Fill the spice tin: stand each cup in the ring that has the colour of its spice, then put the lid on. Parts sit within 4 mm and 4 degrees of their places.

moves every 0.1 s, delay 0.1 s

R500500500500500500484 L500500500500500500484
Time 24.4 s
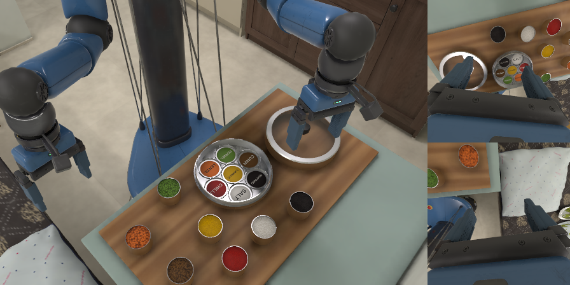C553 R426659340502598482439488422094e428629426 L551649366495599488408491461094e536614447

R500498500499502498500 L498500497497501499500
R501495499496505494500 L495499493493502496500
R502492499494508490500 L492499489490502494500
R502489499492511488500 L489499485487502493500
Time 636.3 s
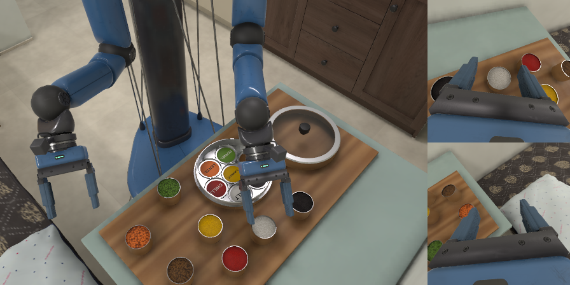C553 R427675336522559422404500472078e431666455 L531684337518558420402500478078e523660463

L501512495
L501509496
L501506497500500501467
L500503499
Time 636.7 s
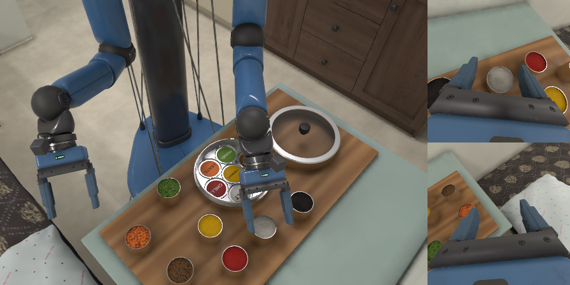C553 R427675336522559422404500472078e431666455 L532690335518558420402500478078e523659462

L500502500500500500500
hold
hold
hold
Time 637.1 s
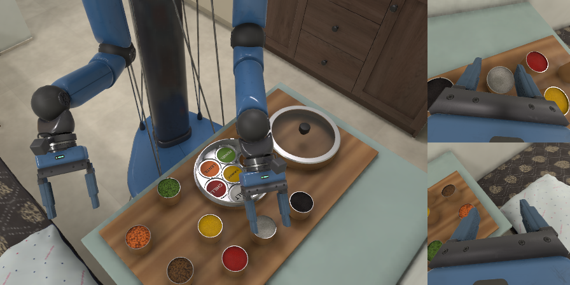C553 R427675336522559422404500472078e431666455 L532691335518558420402500478057e523659461

hold
hold
hold
L500492500
L500484501500500500533
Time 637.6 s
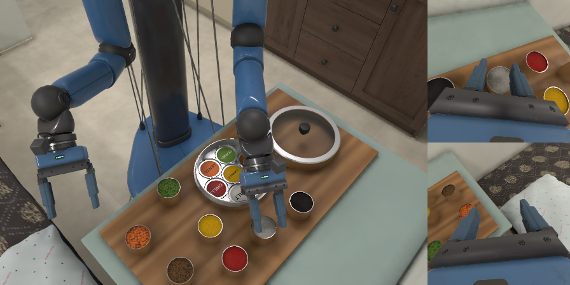C553 R427675336522559422404500472078e431666455 L532691335518558420402500478045e523659461

L499478504
L498478507
L498489507
L499501506
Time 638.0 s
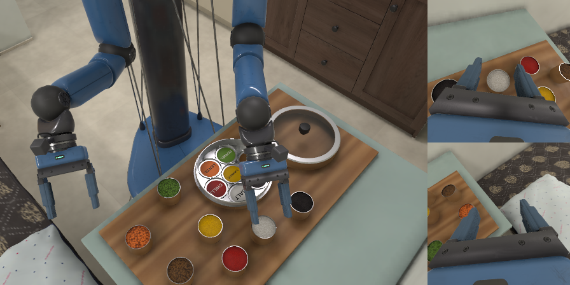C553 R427675336522559422404500472078e431666455 L531682337518558420402500478070e523659462

L500504503
L500502501
hold
hold
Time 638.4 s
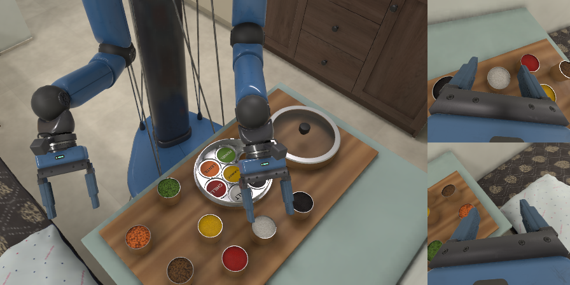C553 R427675336522559422404500472078e431666455 L531683338518558420402500478078e523660464

L500506498
L501512495
L502514493
L502513494
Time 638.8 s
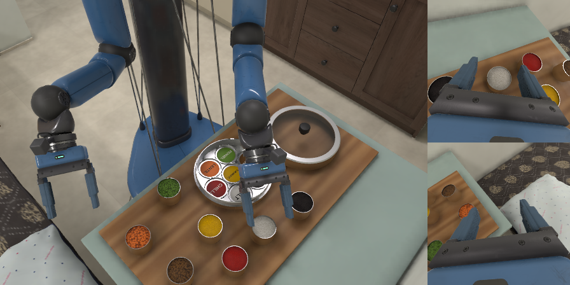C553 R427675336522559422404500472078e431666455 L531687336518558420402500478078e523659463

L501509496
L500505498500500500467
L500503498
hold
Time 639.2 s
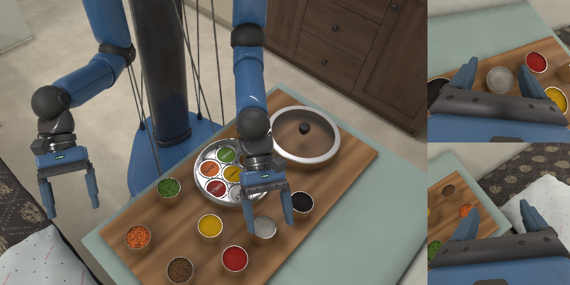C553 R427675336522559422404500472078e431666455 L532690335518558420402500478078e523659461

L500501500
hold
hold
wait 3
L500492500
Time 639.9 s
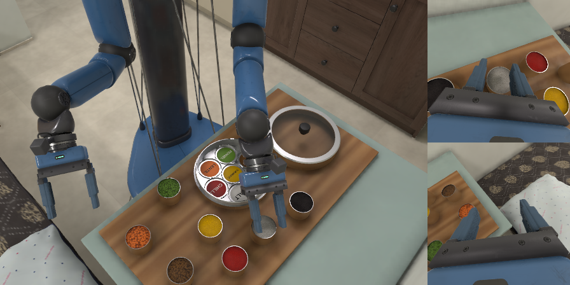C553 R427675336522559422404500472078e431666455 L532691334518558420402500478045e523659461

L500484501500500500533
L499478504
L499478507
L499489508
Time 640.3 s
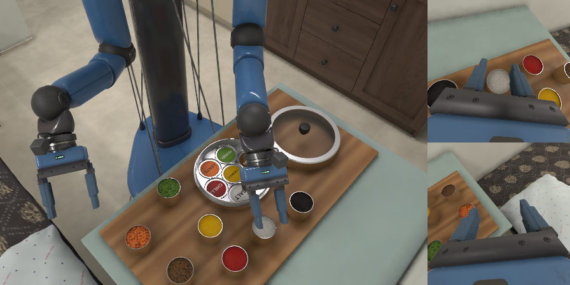C553 R427675336522559422404500472078e431666455 L532685335518558420402500478045e523659461

L499501507
L499504503
hold
hold
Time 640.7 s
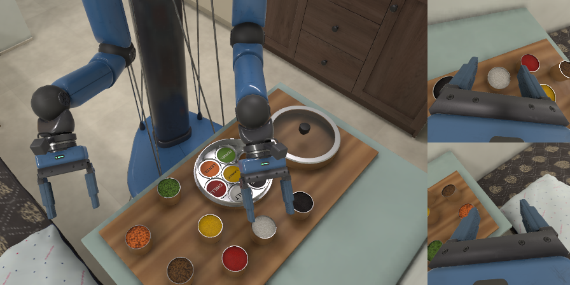C553 R427675336522559422404500472078e431666455 L531683338518558421402500478078e523660464

hold
L500500501
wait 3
L500506497
L501512494
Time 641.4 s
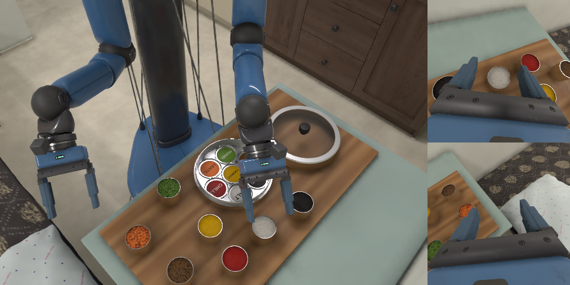C553 R427675336522559422404500472078e431666455 L531683338518558420402500478078e523660464

L502514494
L501512494
L501509496
L500506497500500500467
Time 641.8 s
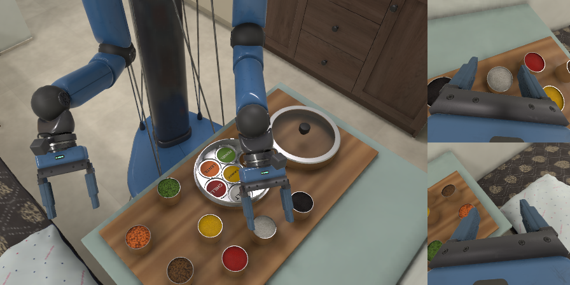C553 R427675336522559422404500472078e431666455 L532689335518558421402500478078e523659462

L500504499
L500502499
hold
hold
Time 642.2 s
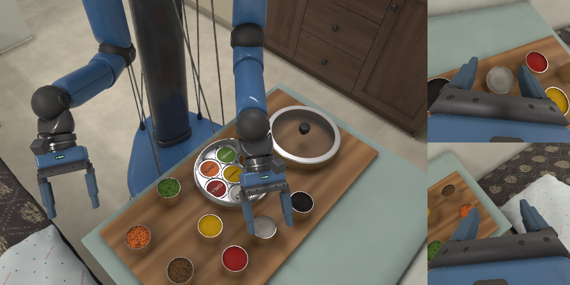C553 R427675336522559422404500472078e431666455 L532691334518558421402500478071e523659461

hold
hold
hold
hold
L500492501
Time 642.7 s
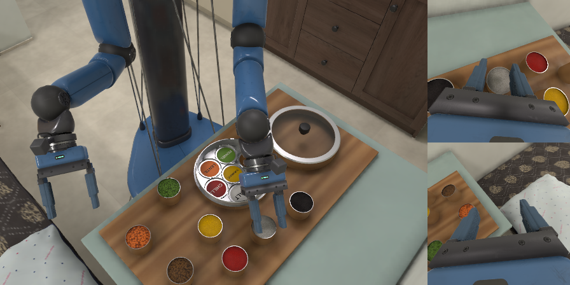C553 R427675336522559422404500472078e431666455 L532691334518558421402500478045e523659461

L500484502500500500533
L499479504
L498478507
L498489508
